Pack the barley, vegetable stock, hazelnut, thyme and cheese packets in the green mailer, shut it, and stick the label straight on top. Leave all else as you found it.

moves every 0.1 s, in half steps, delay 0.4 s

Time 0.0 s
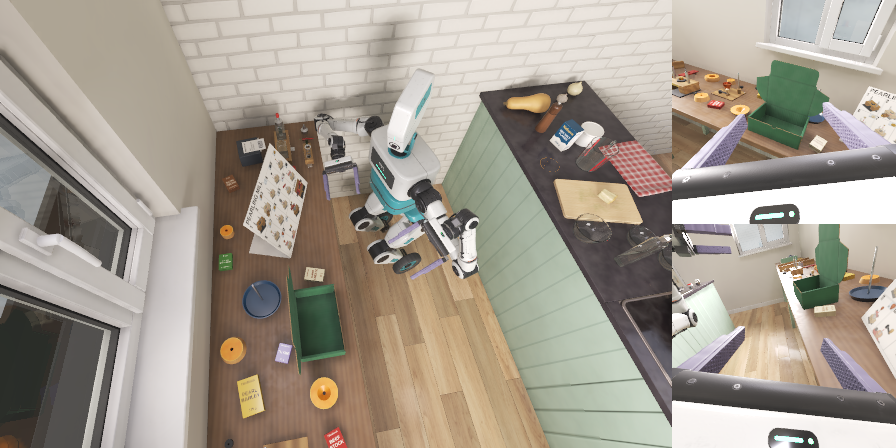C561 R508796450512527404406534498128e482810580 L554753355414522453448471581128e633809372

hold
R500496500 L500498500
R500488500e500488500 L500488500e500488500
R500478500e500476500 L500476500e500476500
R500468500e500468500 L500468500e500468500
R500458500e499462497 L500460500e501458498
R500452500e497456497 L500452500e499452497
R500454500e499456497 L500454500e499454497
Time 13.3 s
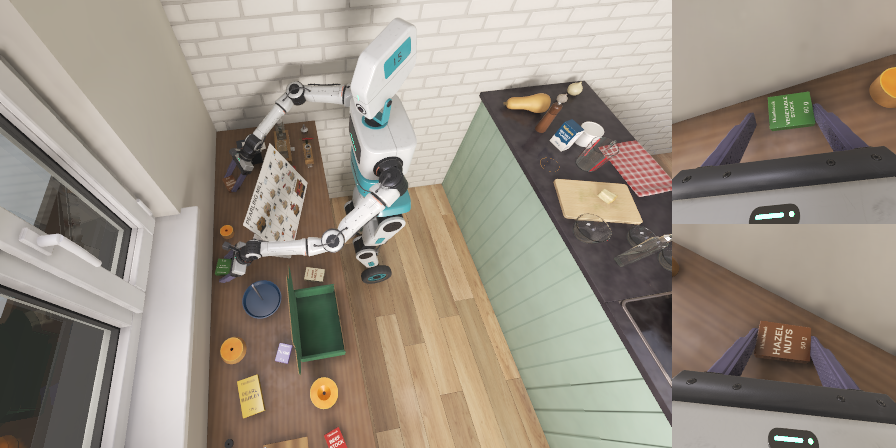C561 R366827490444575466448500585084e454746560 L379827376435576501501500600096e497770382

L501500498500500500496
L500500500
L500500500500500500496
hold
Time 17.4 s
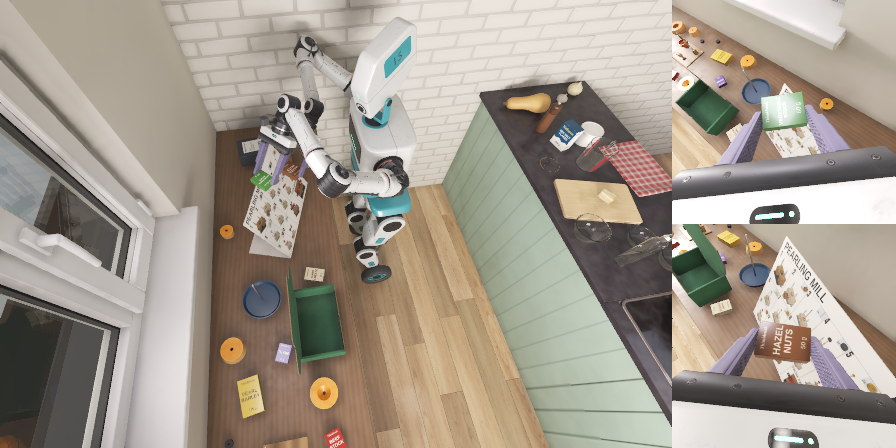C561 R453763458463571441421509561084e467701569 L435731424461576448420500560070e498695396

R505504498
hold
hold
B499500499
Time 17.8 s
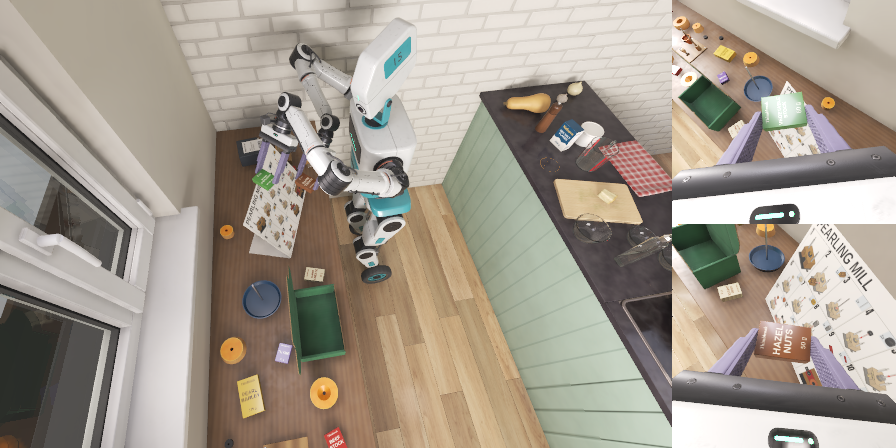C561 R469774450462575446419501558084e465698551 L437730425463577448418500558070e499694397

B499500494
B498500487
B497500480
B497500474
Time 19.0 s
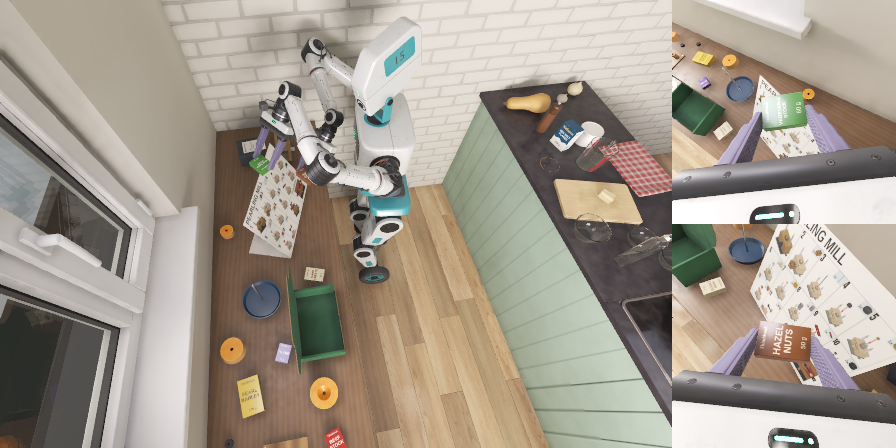C561 R468775464454576453429500570084e478698563 L431730444456577454428500570070e488694407

B491500429
B490501425
B490501422
L500498500 B490501421
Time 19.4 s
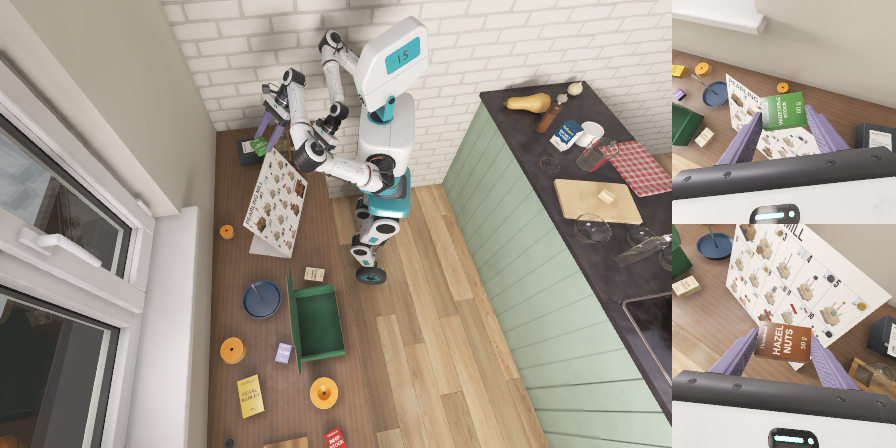C561 R467775478447576461441500581084e497698576 L429731465448577462441500581070e477694421

B490501420
B489501418
R502500501 B489500418
R502500501 B489500418
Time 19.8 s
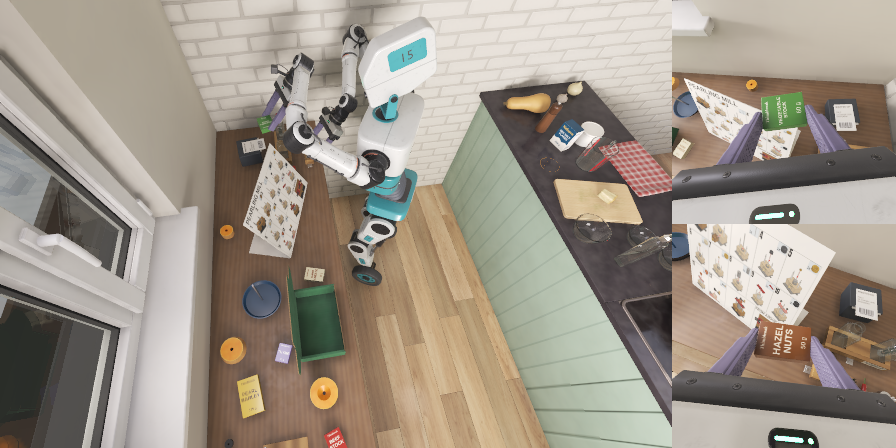C561 R472775501439576476464501593084e523698588 L432731498441577476463500593070e468694441

B489501419
B490501420
B490501422
B490501424
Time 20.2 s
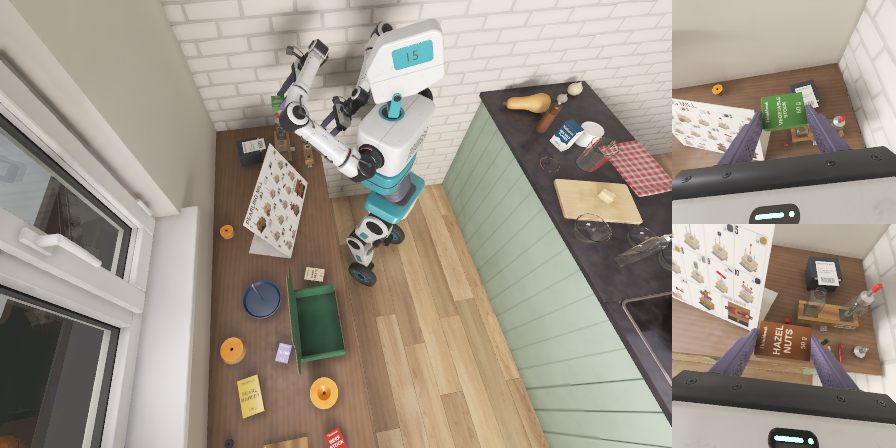C561 R483775522435576492488501599084e554698593 L442730529436577492488500599070e464694464

B490501427
B491500430
B492500434
L500500500 B492501439
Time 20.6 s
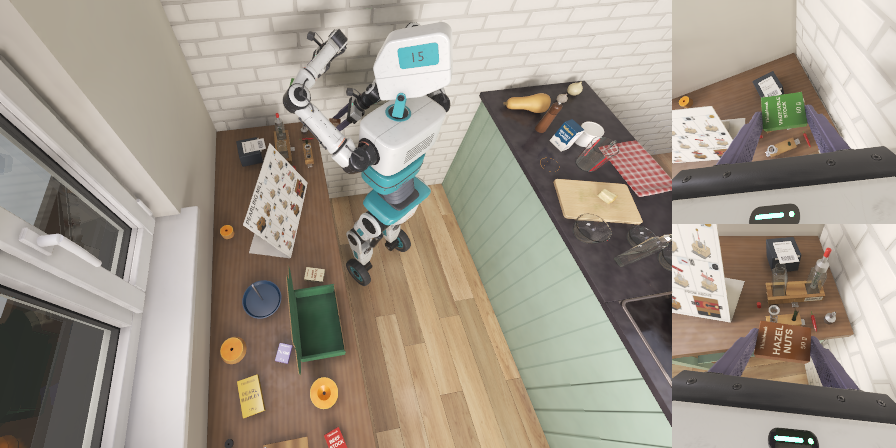C561 R496775537435576506510501599084e584698590 L458730553436577506510500600070e465694488

R498500499 B492501443
B493500448
B494500453
L500500500 B495500459
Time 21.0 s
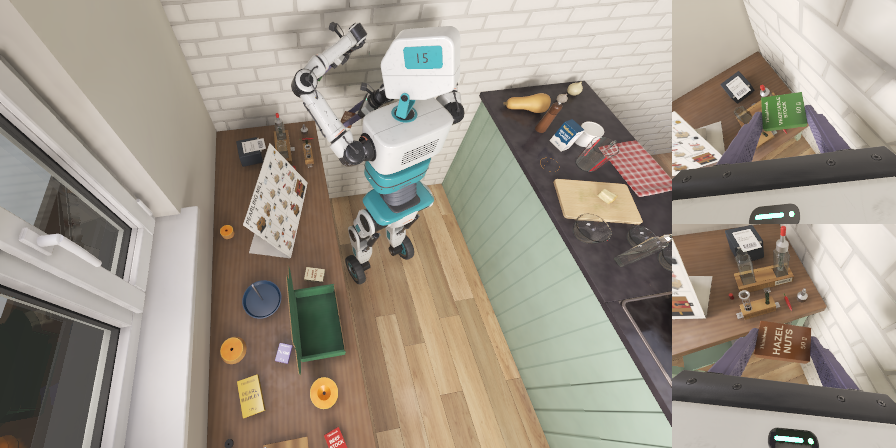C561 R515775550438576522535501594084e610698581 L482730575440577522534500594070e471694508

B496500465
L496500498 B496500472
B497500478
R498500499 B498500484
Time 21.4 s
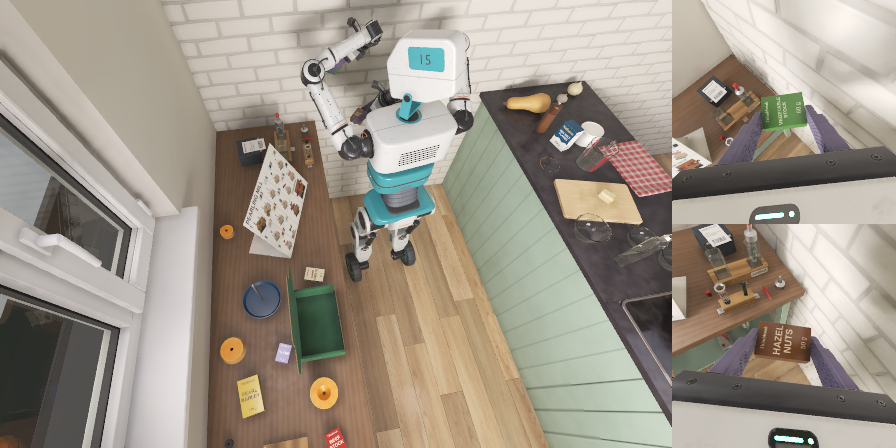C561 R528775556443576532550501587084e627698571 L500730586444577531549500587070e478694522

R498500499 L498500499 B499500491
B499500497
B496500500
B491500500
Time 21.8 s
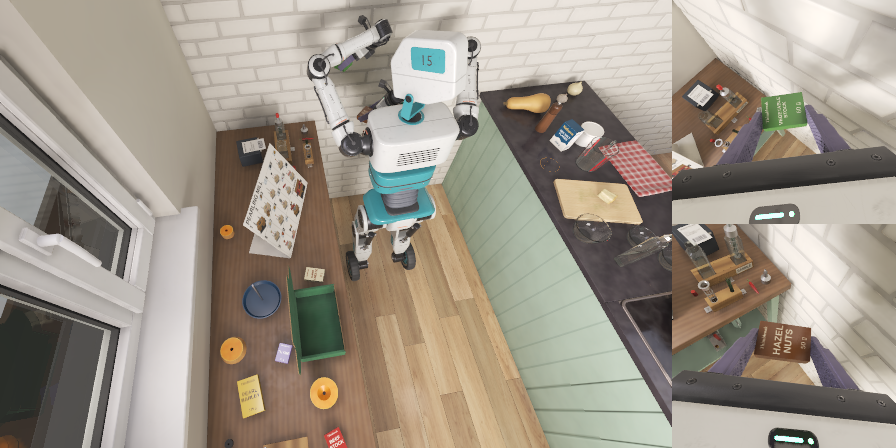C561 R536775559446576537557500582084e636698564 L510730591447577536557500582070e483694529

B486500500
B480500500
B475500500
B470500500
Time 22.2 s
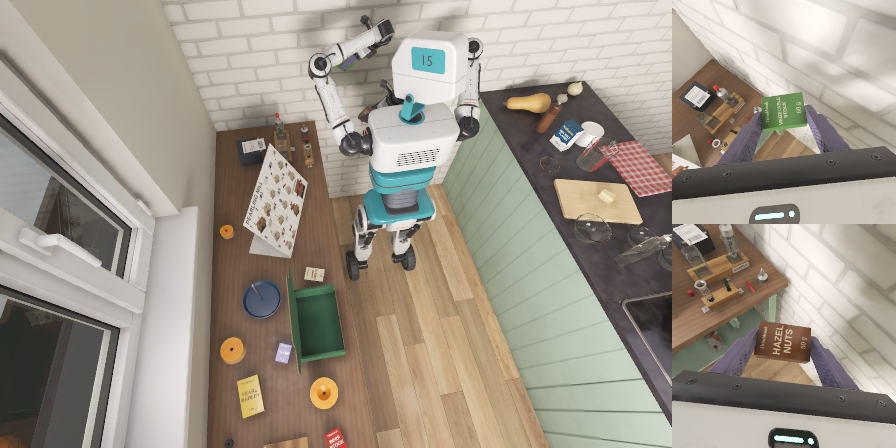C561 R537775558447576538559501581084e637698562 L512731591448577537558500581070e484694529

B465500500
B460500499
B456500499
B452500500
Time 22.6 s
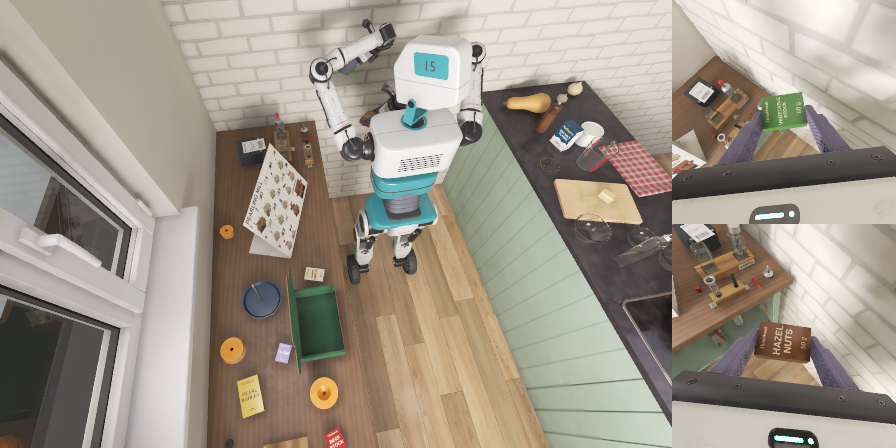C561 R539775550447576538559501581084e639698554 L514731583448577537558500581070e485694521

B448500500
B444500500
B441500500
B438500500
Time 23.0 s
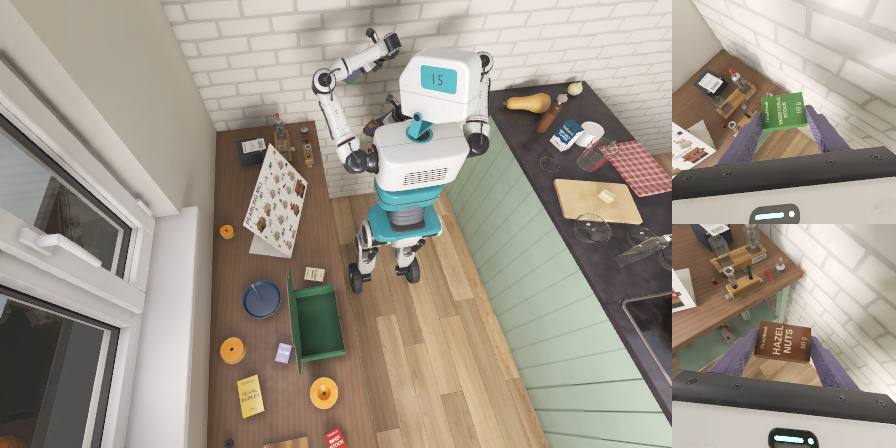C561 R542775533447576538559501581084e642698537 L517731566448577537558500581070e489694504

B435500500
B433500500
B432500500
B430500499
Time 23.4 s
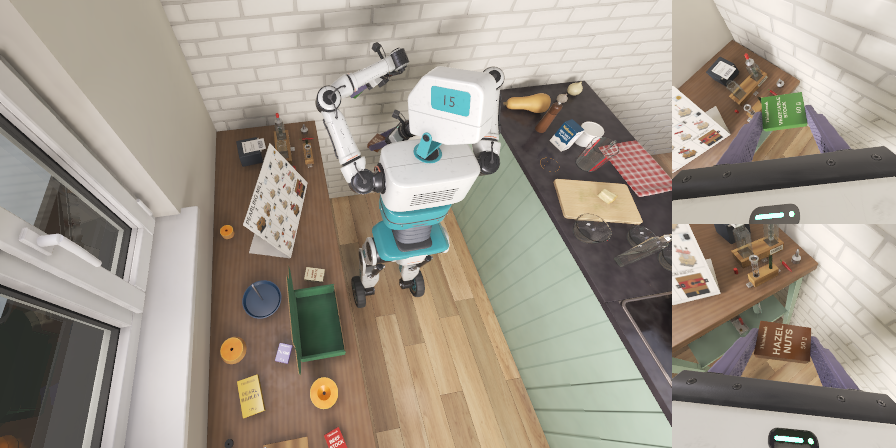C561 R547775509447576538559500581084e647698513 L522731541448577537558500581070e493694479

B429500499
B428500500
B428500500
B428500500
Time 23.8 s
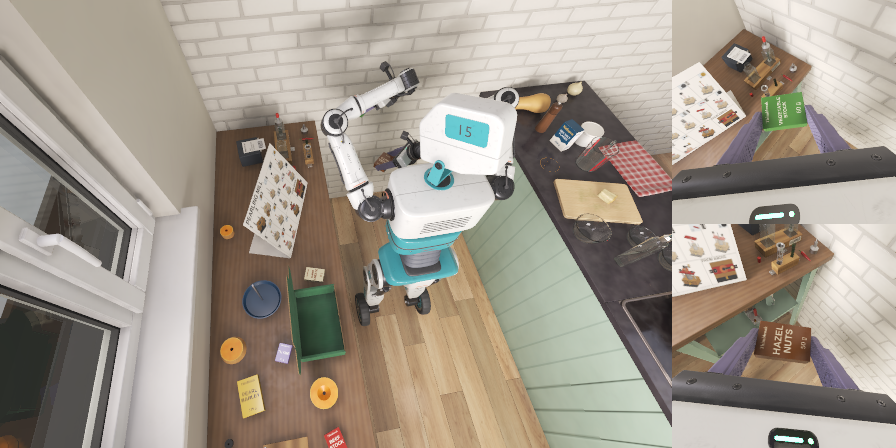C561 R552775479447576538559500581084e652698483 L527730512448577537558500581070e499694450

B428500500
B429500500
B431500500
B433500500
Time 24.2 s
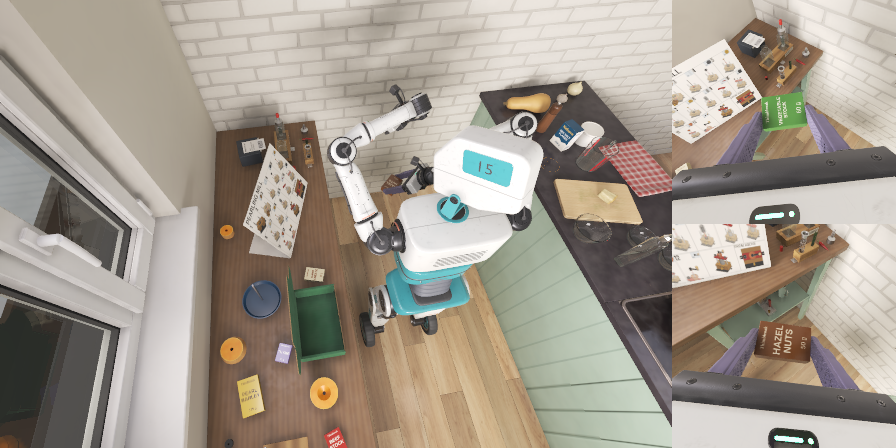C561 R558775448447576538559500581084e658698452 L533730480448577538559500581070e505694419

B435500499
B438501499
B440500500
B443500500
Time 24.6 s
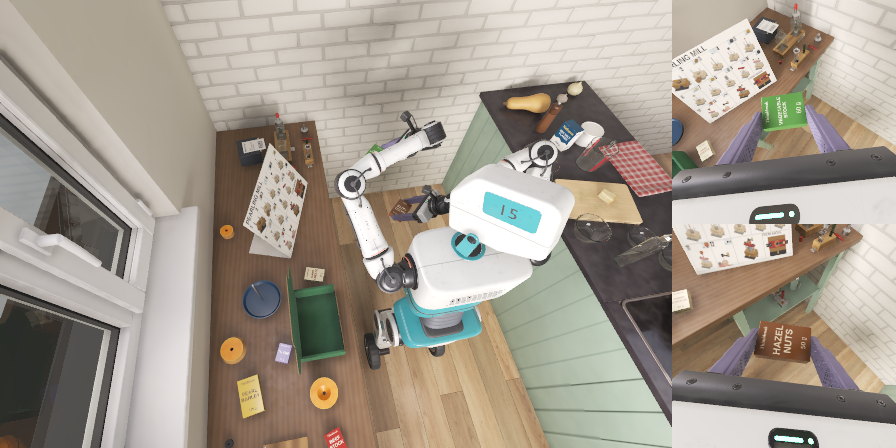C561 R564775416447576538559500581084e664698420 L539730449448577538559500581070e510694387

B447500500
B452500500
B456500500
B459500500
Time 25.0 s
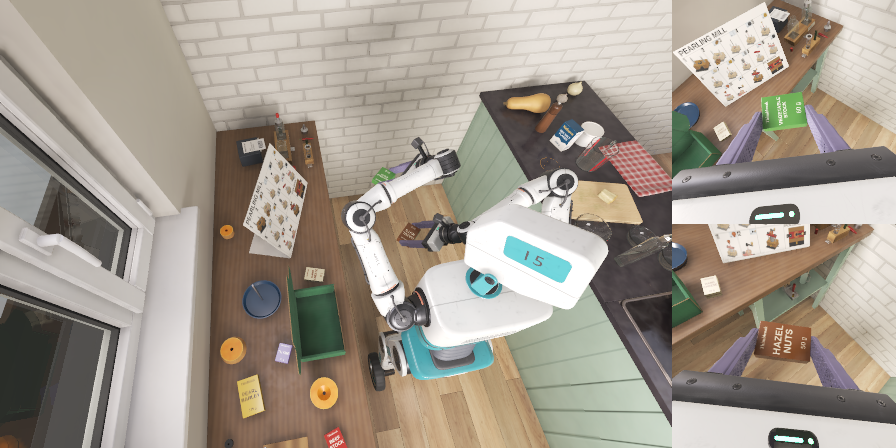C561 R569775392447576539559500581084e669698392 L544730424448577538559500581070e515694360

B464500500
B469500500
B474500500
B479500500
